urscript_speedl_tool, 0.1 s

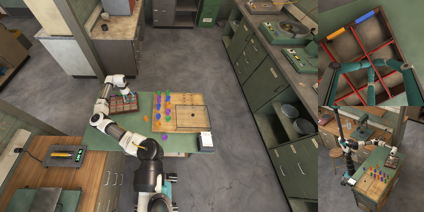R -281 1014 684, 6 100 1, 65 -3 -76, 2, tips 0 -5 199, 8 6 200, -6 3 199. Base. Head -88 58. Camera 1051, 0 85 52, 100 0 0

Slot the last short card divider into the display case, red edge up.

speedl(in_tool([0.001, -0.001, -0.039, 0.00, 0.00, 0.00]), a=5)
rq_move(250)
set_thumb([0.000, -0.012, -0.001])
set_index([0.000, 0.000, 0.000])
set_middle([-0.015, 0.014, -0.002])
set_base([0.000, 0.000, 0.00])
set_head([0.00, 0.00])
